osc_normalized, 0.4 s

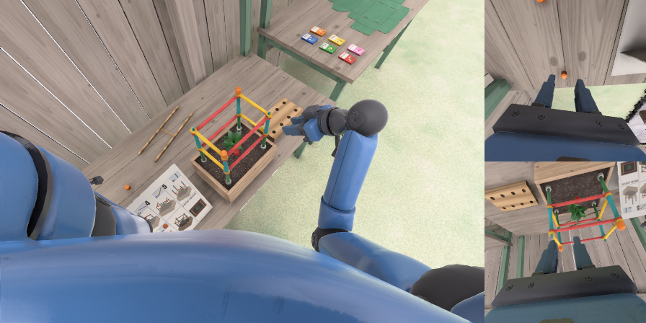R 488 -59 1127, 34 57 -75, -86 52 0, 32. L 180 645 818, -13 13 -98, -74 -67 0, 39. Base. Camera 91 12 1648, 44 9 -90, 19 -98 0

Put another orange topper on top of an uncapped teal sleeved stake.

[0.000, 0.000, 0.000, 0.000, 0.000, 0.000, 0.31, -0.245, 0.234, -0.380, 0.008, 0.010, 0.272, 0.10, 0.000, 0.000, 0.000]
